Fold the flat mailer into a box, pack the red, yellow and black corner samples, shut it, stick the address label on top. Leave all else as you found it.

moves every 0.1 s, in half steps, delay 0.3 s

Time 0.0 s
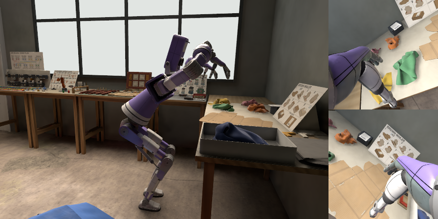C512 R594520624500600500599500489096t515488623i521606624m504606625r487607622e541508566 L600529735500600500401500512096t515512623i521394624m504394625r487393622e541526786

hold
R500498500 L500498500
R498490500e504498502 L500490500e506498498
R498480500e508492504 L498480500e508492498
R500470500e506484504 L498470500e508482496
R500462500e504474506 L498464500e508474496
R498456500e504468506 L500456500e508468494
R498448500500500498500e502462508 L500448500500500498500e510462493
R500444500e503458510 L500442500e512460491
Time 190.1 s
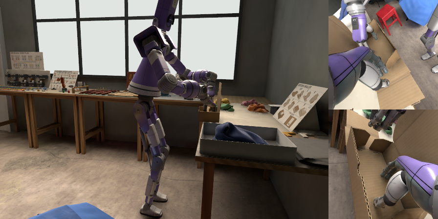C512 R581591621505600495579499562060t515509625i524583626m506585626r490540566e505528560 L587577666503598522517478596014t515468624i524439625m506438625r490460566e547523734

Ri501508500 L494510470i501497501
L492508474i501495502
Li502494502
Ri501507499 L496506498
Li501497501
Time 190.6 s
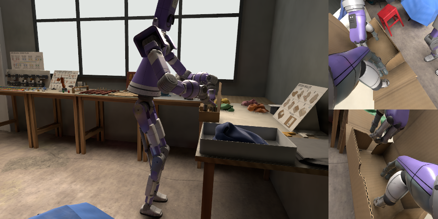C512 R581591621505600495579499562061t515509625i524585626m506585626r490540566e505528560 L587581658503598521516479596012t515468624i523442624m506439625r490460566e548526728

Rt502505500
hold
Ri500505500 Li500501500
Rt502506500i500504500 L502496498t500504500i500497500m500496500
L502480500t500509500i500492499m500491500
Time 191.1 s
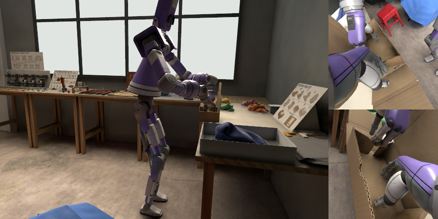C512 R581591621505600495579500562062t515509624i524587625m506585626r490540566e505528560 L585582657503598521517479596016t515468624i524436626m506439625r490460566e548526728

Ri500503500 L502462502498500500500t500514500i500486499m500485500
Ri500503501 L504450504494498500500t500517500i499483499m500483500
Ri500502501 L502446504486500503500t500514500i500486500m500486500
L502452506476500505500t500509500i500493500
Rt503507501 L505454510466500508500i500498500
Ri500502500 L503450516462498506500
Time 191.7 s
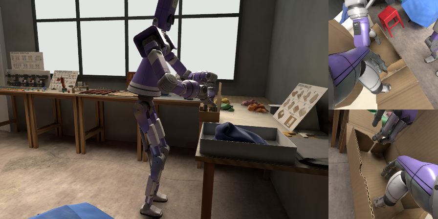C512 R581591621505600495579499562062t514509624i524586625m506585626r490540566e505528560 L586573657504598518516481597049t515485625i524420625m506421625r490460566e548524731

Ri500501500 L499442522466492504500
Rt503507500 L490440539474480504500
L487450555480472503500
L493474579484466503500
Rt503508500i500500501 L501496594488466501500
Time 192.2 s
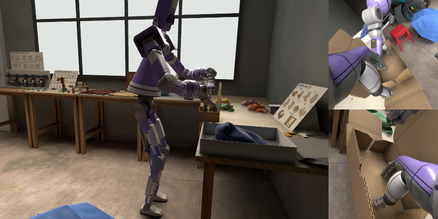C512 R581591621505600495579499562062t514508625i524586625m506585626r490540566e505528560 L585559660500600490513510599060t515491624i524416625m506416625r490460566e541521744

L508512604488470501500
Rt504508500 L512526601486476499500
L516548597482482497500
Ri500499500 L517570587476486495500
L518588573474490496500
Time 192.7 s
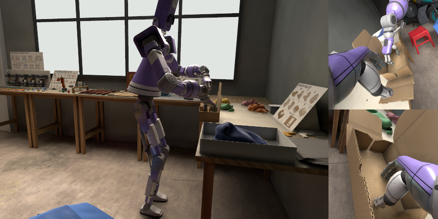C512 R581591621505600495578499562062t514508624i524586626m506585626r490540566e505528560 L584555681503597477486523596060t515491624i524416625m506416625r490460566e524511763

Rt504509500 L515596553478494495500
Ri500499500 L509590519488496497500
Ri500498500 L501580490
L498564468
L496550464
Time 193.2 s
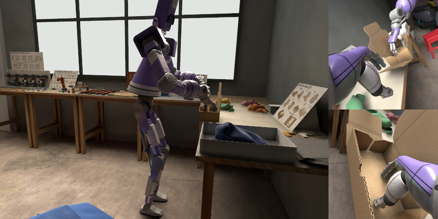C512 R581591621505600495578499562062t515508624i524586626m506585626r490540566e505528560 L588574699510590459477543588060t515491624i524416625m506416625r490460566e513522758

Rt504510500 L499526476
Ri499497500
hold
hold
hold
